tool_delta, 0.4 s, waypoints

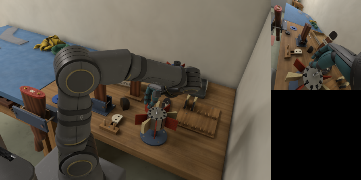R 75 480 590, -26 97 0, -33 -9 94, 9, tips 14 26 105, 18 49 106, 4 48 106. Base. Camera 636, 3 58 81, 100 -6 0

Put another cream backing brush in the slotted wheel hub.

R393546467507466461515t499494500i500508500m500510500 B500500500
